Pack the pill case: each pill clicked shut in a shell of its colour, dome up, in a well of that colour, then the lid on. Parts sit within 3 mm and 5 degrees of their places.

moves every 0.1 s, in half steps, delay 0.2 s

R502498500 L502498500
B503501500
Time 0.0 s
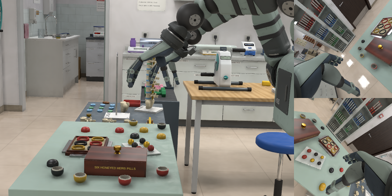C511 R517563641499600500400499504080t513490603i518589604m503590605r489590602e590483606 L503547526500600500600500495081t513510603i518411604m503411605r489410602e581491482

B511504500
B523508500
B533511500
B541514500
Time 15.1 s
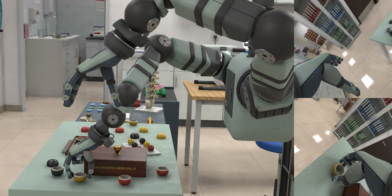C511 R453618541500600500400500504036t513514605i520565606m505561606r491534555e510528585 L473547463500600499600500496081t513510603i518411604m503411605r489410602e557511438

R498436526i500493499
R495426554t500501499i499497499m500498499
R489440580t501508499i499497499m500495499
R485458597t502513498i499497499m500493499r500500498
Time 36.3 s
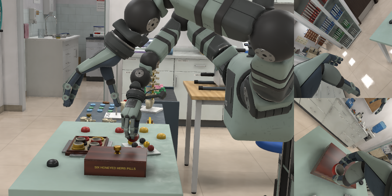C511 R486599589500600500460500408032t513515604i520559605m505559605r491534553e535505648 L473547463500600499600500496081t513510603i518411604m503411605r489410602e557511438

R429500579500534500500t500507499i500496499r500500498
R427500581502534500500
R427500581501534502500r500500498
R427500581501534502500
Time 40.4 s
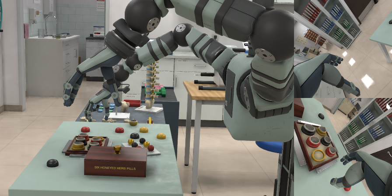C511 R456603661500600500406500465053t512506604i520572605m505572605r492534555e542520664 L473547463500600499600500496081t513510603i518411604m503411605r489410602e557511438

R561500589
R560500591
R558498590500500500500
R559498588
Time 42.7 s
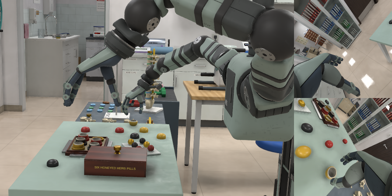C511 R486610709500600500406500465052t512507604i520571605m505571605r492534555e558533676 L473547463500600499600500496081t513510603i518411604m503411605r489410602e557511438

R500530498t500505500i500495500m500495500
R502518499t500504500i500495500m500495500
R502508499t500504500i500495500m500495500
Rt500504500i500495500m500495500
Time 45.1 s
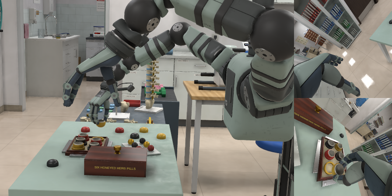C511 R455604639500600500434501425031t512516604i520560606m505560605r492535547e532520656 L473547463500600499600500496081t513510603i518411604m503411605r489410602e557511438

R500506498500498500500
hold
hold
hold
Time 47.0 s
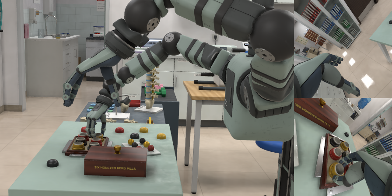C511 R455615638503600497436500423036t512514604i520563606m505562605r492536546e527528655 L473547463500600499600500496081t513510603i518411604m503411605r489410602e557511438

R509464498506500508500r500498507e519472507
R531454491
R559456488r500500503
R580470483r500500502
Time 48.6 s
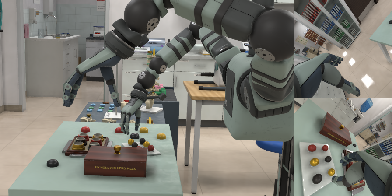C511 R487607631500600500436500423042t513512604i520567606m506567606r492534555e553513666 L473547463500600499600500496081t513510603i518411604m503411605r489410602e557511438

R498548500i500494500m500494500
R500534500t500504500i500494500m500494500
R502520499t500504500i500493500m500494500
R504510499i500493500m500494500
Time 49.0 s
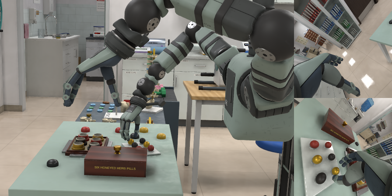C511 R486616630500600500436500423033t513516604i520561606m505561606r492534555e548518667 L473547463500600499600500496081t513510603i518411604m503411605r489410602e557511438

Rt500504500i500493499m500494499
Rt500504500i500493499m500494499
Rt500504500i500494500m500495500
R500494500t500502500m500498500
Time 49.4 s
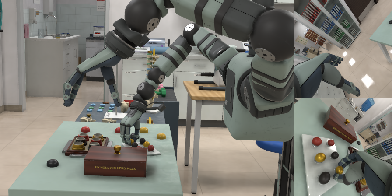C511 R487618630500600500436500423021t513520604i520553605m505554605r492534555e547519667 L473547463500600499600500496081t513510603i518411604m503411605r489410602e557511438

R500476500t500503499i499500499
R495456497t500508498i499499498m500498498r500500499
R471442485t501512497i499497498m499496498r500500497
R441436473i499495499
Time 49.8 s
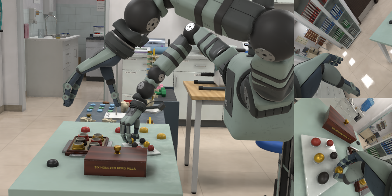C511 R486615630500600500436500423018t513521604i520551605m506552605r492534555e549517666 L473547463500600499600500496081t513510603i518411604m503411605r489410602e557511438

R418450464i499494499m500494498
R407468459r500500498
R404482456t500510498r500500498
R402490455r500500498
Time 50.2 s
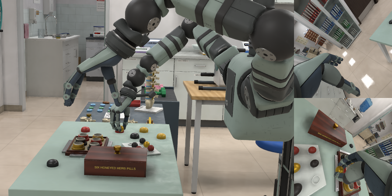C511 R472603624500600500436500423016t513523604i520551605m505552605r492534552e539512657 L473547463500600499600500496081t513510603i518411604m503411605r489410602e557511438

R402496455
R408502457r500500498
R430512466
R456518479
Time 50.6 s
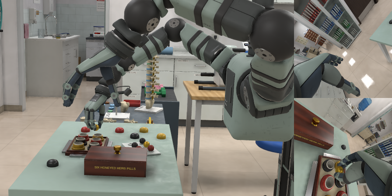C511 R450602613501600500436500423016t512523604i520550605m506552605r492534550e523518644 L473547463500600499600500496081t513510603i518411604m503411605r489410602e557511438

R479512493t501511497r500501498
R496504499
hold
hold
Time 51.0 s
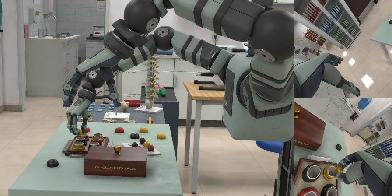C511 R441605609500600500436500423016t512523604i520550605m506552605r492534548e518523640 L473547463500600499600500496081t513510603i518411604m503411605r489410602e557511438

R501498502r500501499
hold
R502502500t501508498i499496498m500496498r500501500
R502518499t500503500i500499500m500499500r500500501
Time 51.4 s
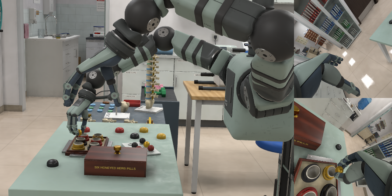C511 R441605609500600500436500423016t512523604i520550605m506552605r492535547e518523640 L473547463500600499600500496081t513510603i518411604m503411605r489410602e557511438

R503532497t500499500i500501500m500501500r500499501
R503530497
R502520499t500499500i500501500m500501500
R502510500i500501500m500501500
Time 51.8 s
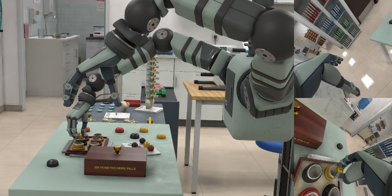C511 R441610609500600500436500423018t512521605i520552606m506553605r492535548e516526640 L473547463500600499600500496081t513510603i518411604m503411605r489410602e557511438

R502504500t500497500i500503500m500503500
Rt500494500i500509500m500508500r500499502
R504496501t500491500i500512500m500511500r500499505
R506480501t500492500i500511500m500510500
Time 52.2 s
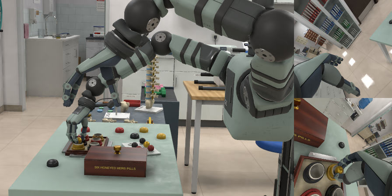C511 R441612608500600500436500423022t512519605i520554605m506555605r492535548e516527639 L473547463500600499600500496081t513510603i518411604m503411605r489410602e557511438

R514462501t500496500r500500505
R547460503500496500500e531460524
R581470505500490500500r500500503e546456540
R601482508500486500500e553458544
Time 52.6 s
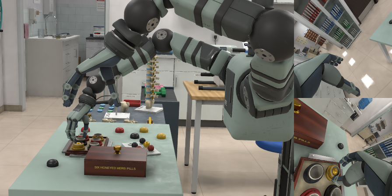C511 R443607608500600500436500423042t512512605i520566606m506566605r492534553e520521642 L473547463500600499600500496081t513510603i518411604m503411605r489410602e557511438

R609494508500482500500e556466542
R614498507500480500500
R614498507499478498500
R612498507499478498500
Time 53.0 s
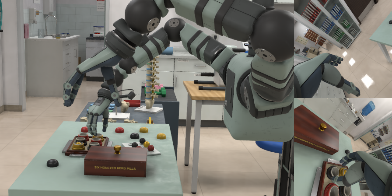C511 R465604610499600500446500416042t512512605i520566606m506566605r492534556e533513652 L473547463500600499600500496081t513510603i518411604m503411605r489410602e557511438

R614500507500480500500
R614500507500480500500
R606502505498480500500e558494531
R582512503499484498500e537504524
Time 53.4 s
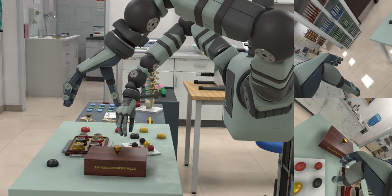C511 R490604612499600500460500409042t512512605i520566606m506566605r492534556e547508660 L473547463500600499600500496081t513510603i518411604m503411605r489410602e557511438

R552522505500488498500
R526518504
R508506500
hold
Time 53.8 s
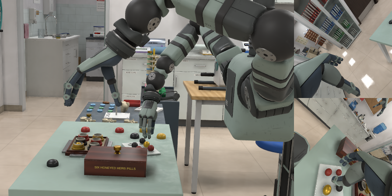C511 R505607613500600500470500405042t512512605i520566606m506566605r492534556e553509663 L473547463500600499600500496081t513510603i518411604m503411605r489410602e557511438

hold
hold
hold
R500524500t501502500i500498500m500498500
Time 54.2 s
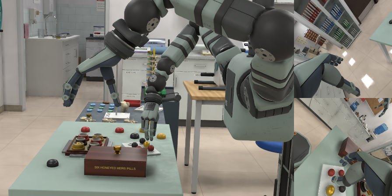C511 R506608613500600500470500405042t512512605i520566606m506566605r492534556e553509663 L473547463500600499600500496081t513510603i518411604m503411605r489410602e557511438

R500546500t501506500i500495500m500495500
R500546500i500494500
R500534500t500505500i500494500m500495500
R502520500t500505500i500494500m500495500
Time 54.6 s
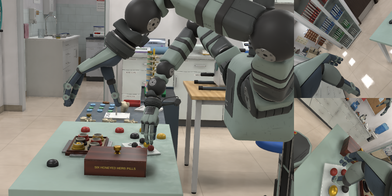C511 R505614613500600500470500405036t513515605i520563606m506563605r492534556e548514664 L473547463500600499600500496081t513510603i518411604m503411605r489410602e557511438

R502510500t500505500i500494500m500495500
Rt500505500i500494500m500495500
R502500500t500505500i500494500m500495500
Rt500505500i500494500m500495500
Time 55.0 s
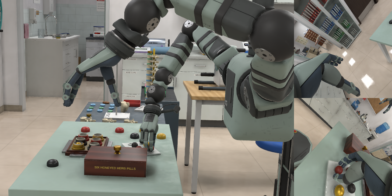C511 R505618613500600500470500405024t513520605i520556606m506557605r492534556e546516664 L473547463500600499600500496081t513510603i518411604m503411605r489410602e557511438

R502496500t499500500i500497500m500495500
R502482500t500503499m500499499
R498464501t501508498i499496499m499498499r500500499
R478448505t501513496i499495498m499497498r500500497
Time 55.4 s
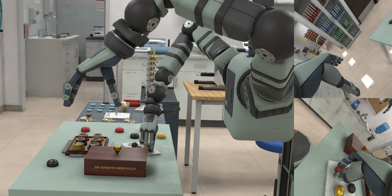C511 R505618613500600500470500405018t512521605i520552606m506553606r492534556e547515664 L473547463500600499600500496081t513510603i518411604m503411605r489410602e557511438

R456438510t501514496i499493497m499495498
R434448517m500495498
R417466519m500494498r500500498
R411480519r500500498
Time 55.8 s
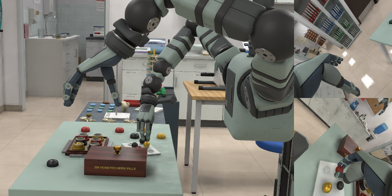C511 R498606614500600500470500405016t512524604i520552606m505553605r492534553e548509661 L473547463500600499600500496081t513510603i518411604m503411605r489410602e557511438

R408486521r500500498
R406492522
R408496521t502512497r500500498
R411500519
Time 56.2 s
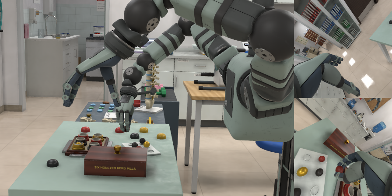C511 R478602618501600500470500405016t512524604i521551605m505553605r492534551e537512655 L473547463500600499600500496081t513510603i518411604m503411605r489410602e557511438

R415504520
R437512515r500501498
R463516509
R484512506501500502500
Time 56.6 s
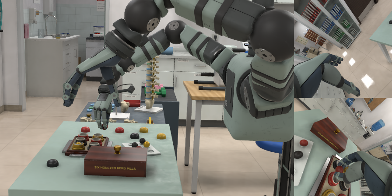C511 R459602622501600500470500405016t513524604i521551605m505553605r492534549e525521650 L473547463500600499600500496081t513510603i518411604m503411605r489410602e557511438

hold
R502498500i498493498r500501499
R502498500
hold
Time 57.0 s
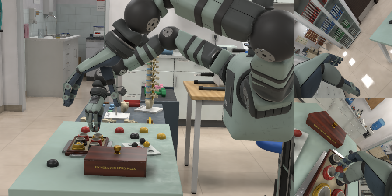C511 R455605623500600500470500404016t513524604i521551605m505553605r492535548e524523649 L473547463500600499600500496081t513510603i518411604m503411605r489410602e557511438

hold
R502518499t501509498i499495499m500496499
R502536499t500503499i500498499m500499499
R502534499t500499500i500501500m500501500
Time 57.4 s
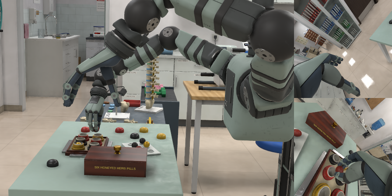C511 R455605623500600500470500405016t513524604i520552605m505553605r492536547e523524649 L473547463500600499600500496081t513510603i518411604m503411605r489410602e557511438

R502520500
R504510501i500501500m500501500
Rt500499500i500501500m500501500
R502500500t500497500i500503500m500503500
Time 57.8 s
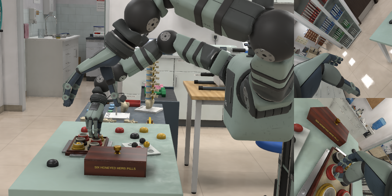C511 R455612623500600500470500405019t512522605i520553606m505554605r492536547e522527649 L473547463500600499600500496081t513510603i518411604m503411605r489410602e557511438

R502496500t500493500i500508500m500507500r500499503
R504482501t500491500i500511500m500509500r500499504
R510466500t500492500i500511500m500509500r500500505
R537464501r500499505
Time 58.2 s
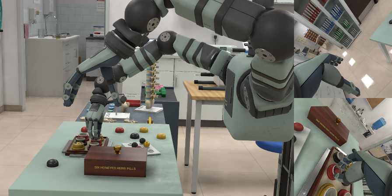C511 R455611623500600500470500405028t512518605i520558606m505559605r492535548e522526649 L473547463500600499600500496081t513510603i518411604m503411605r489410602e557511438

R567472502t500498500i500503500r500499504e546458530
R590484501r500499503
R602492502r500500502
R605496501
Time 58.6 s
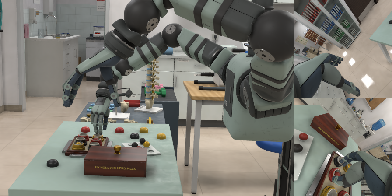C511 R465605623499600500470500405042t512512605i520567606m505566605r492534554e532517654 L473547463500600499600500496081t513510603i518411604m503411605r489410602e557511438

R603500500
R601500500499500498500
R595502500e565492530
R574510500e546500524
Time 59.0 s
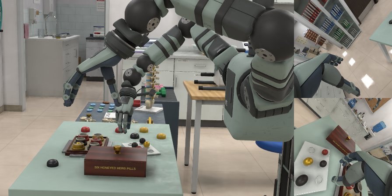C511 R488605624499600500470500405042t512512605i520567606m505566605r492534555e547510661 L473547463500600499600500496081t513510603i518411604m503411605r489410602e557511438

R548518499
R525514500
hold
hold
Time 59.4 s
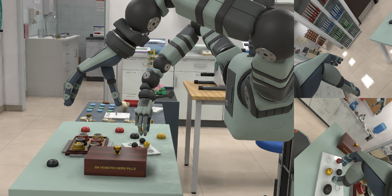C511 R502608624500600500470500405042t512512605i520567606m505566605r492534555e554510665 L473547463500600499600500496081t513510603i518411604m503411605r489410602e557511438

R502498500
hold
hold
R500522500t500502500i500498500m500498500
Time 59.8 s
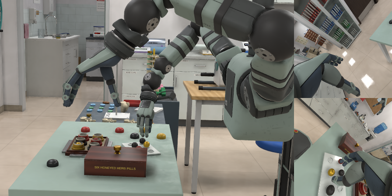C511 R502608624500600500470500405042t512512605i520567606m505566605r492534555e554510665 L473547463500600499600500496081t513510603i518411604m503411605r489410602e557511438

R500546498t500505500i500495500m500495500
R500546498i500495500m500495500
R500534500t500505500i500494500m500495500
R502520500t500504500i500493500m500495500
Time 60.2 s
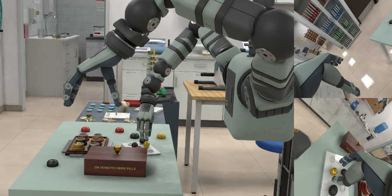C511 R502614623501600500470500405037t512514605i520564606m505563605r492534555e550514665 L473547463500600499600500496081t513510603i518411604m503411605r489410602e557511438

R502510499t500504500i500494500m500495500
Rt500504500i500493500m500495500
Rt500505500i500493500m500495500
Rt500505500i500493500m500495500
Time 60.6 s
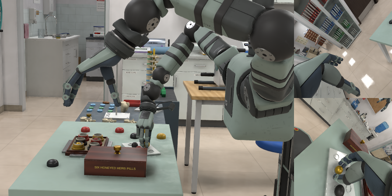C511 R501618623500600500470500405025t512519605i520556606m505557605r492534555e548516666 L473547463500600499600500496081t513510603i518411604m503411605r489410602e557511438

R502496500t500505500i500493500m500495500
R502478500t500500499i500498499m500495500
R495458503t501504499i499496498m500499499
R471442509500504500500t501510498i499495498m500498498r500500499
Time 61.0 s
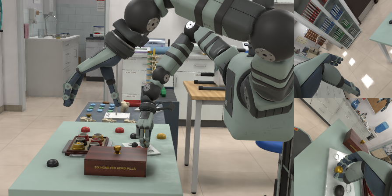C511 R501618623501600500470500405018t512521605i521551607m505553606r492534555e549515665 L473547463500600499600500496081t513510603i518411604m503411605r489410602e557511438

R442438519500508500500t502515497i499493498m500497498r500500497
R420450526500512500500m500495498
R404468530500514500500i498492498m500494498
R400484531500516500500r500500498
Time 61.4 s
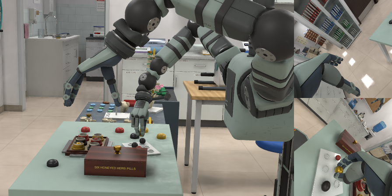C511 R492605626500600500466500406016t512523605i521550606m505552605r492534554e549511663 L473547463500600499600500496081t513510603i518411604m503411605r489410602e557511438

R399490533502518500500r500500498
R402496532501518502500r500500498
R406502531500516502500
R429510522500512502500r500500498
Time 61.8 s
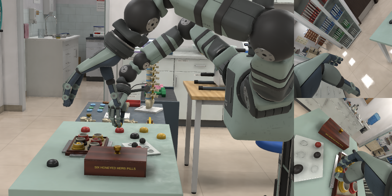C511 R469602633501600500454501411015t512523605i520550606m505552605r492534551e537516658 L473547463500600499600500496081t513510603i518411604m503411605r489410602e557511438

R455518514502510500500
R479512509
R495502505500502502500r500501498
R502498500
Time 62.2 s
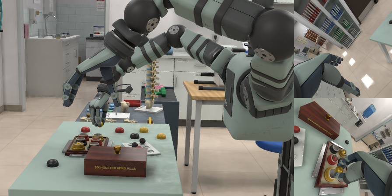C511 R455605637501600500447501415015t512523605i520550606m505552605r492534549e529523655 L473547463500600499600500496081t513510603i518411604m503411605r489410602e557511438

hold
hold
Rr500501499
R502502500t501510497i499495498m500496498
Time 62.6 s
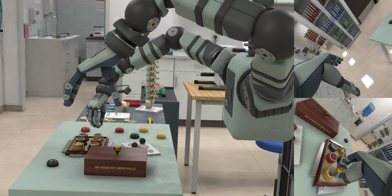C511 R455605638500600500446500416015t512523605i520550606m505552605r492535547e529523655 L473547463500600499600500496081t513510603i518411604m503411605r489410602e557511438

R502518499t500503499i500498499m500499499r500501500
R503534495t500499500i500501500m500501500r500499501
R503530497
R502520499t500499500i500501500m500501500
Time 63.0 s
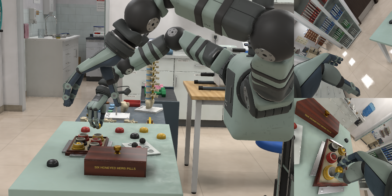C511 R455608637500600500446500416017t512522605i521550606m506553605r492536547e528525655 L473547463500600499600500496081t513510603i518411604m503411605r489410602e557511438

R502510500i500501500m500501500
Rt500497500i500503500m500503500
Rt501495500i499508500m500506500r500500502
R502496499t501492500i499512499m500509500r500499505
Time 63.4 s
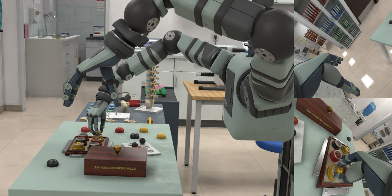C511 R455612637500600500446500416020t512520605i521552606m506554605r492535548e527527655 L473547463500600499600500496081t513510603i518411604m503411605r489410602e557511438

R504482499t501491500i499513499m500511500
R508468500t500494500r500499505
R531466499500502500500t500498500m500504500e529474515
R561474496500504500500t500501500i500501500
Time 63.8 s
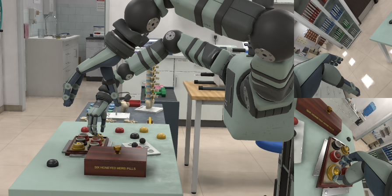C511 R455610637500600500446500416040t513512605i520564605m506564605r492534552e529524656 L473547463500600499600500496081t513510603i518411604m503411605r489410602e557511438

R583482496500506500500r500500501
R594490496500508500500
R596498495500508500500r500500501
R596500495500508500500
